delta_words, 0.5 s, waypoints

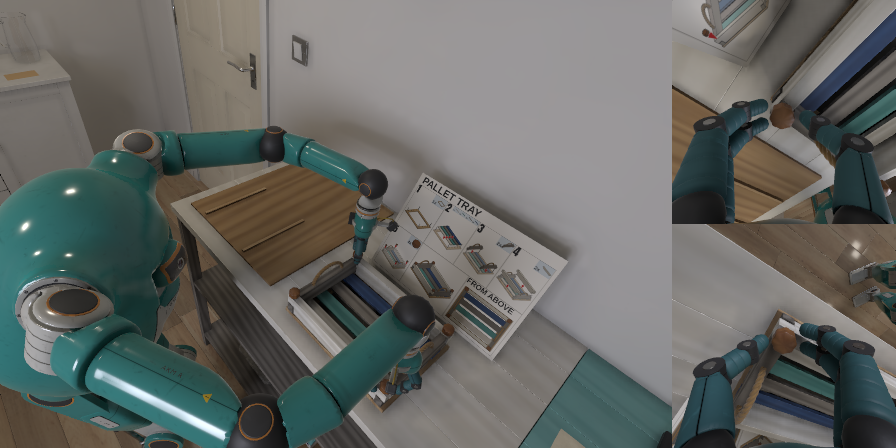R 184 780 401, -1 100 -1, -97 0 26, 34, tips 0 -26 145, 12 25 147, -12 25 147. L 141 779 779, -1 100 0, -18 0 -98, 34, tips 0 26 146, 12 -25 147, -12 -25 147. Base. Camera 1683, 7 66 75, 99 -10 0

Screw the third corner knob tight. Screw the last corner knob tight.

R left 1 away 1 ccw 62 tipleft 1 open 1t500500500i500500500m500500500 L right 2 away 1 ccw 60t500500500i500500500m500500500 B500500500
